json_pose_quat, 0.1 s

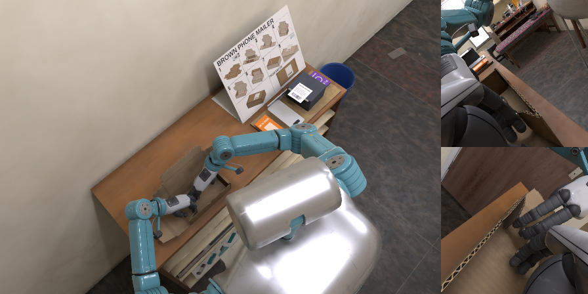R 419 -27 17, 10 2 -100, 2 100 2, 66, tips 15 5 124, 21 86 126, 4 86 125. L 391 76 32, -14 -13 -98, 13 98 -15, 15, tips 15 -32 125, 22 -63 126, 4 -62 125. Base. Camera -9 198 1223, 38 -29 -88, -69 -72 -6
{"right": {"position": [0.419, -0.027, 0.017], "rotation": [0.049, 0.008, 0.999, 0.009], "gripper": 0.066, "thumb": [0.015, 0.005, 0.124], "index": [0.021, 0.086, 0.126], "middle": [0.004, 0.086, 0.125]}, "left": {"position": [0.391, 0.076, 0.032], "rotation": [0.067, -0.072, -0.993, 0.072], "gripper": 0.015, "thumb": [0.015, -0.032, 0.125], "index": [0.022, -0.063, 0.126], "middle": [0.004, -0.062, 0.125]}, "base": [0.000, 0.000, 0.000]}

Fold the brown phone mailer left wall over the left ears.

{"right": {"position": [0.418, -0.030, 0.003], "rotation": [0.045, 0.008, 0.999, 0.012], "gripper": 0.062, "thumb": [0.016, 0.009, 0.124], "index": [0.021, 0.084, 0.126], "middle": [0.004, 0.085, 0.126]}, "left": {"position": [0.397, 0.076, 0.031], "rotation": [0.068, -0.072, -0.993, 0.072], "index": [0.021, -0.063, 0.126], "middle": [0.005, -0.062, 0.125]}}
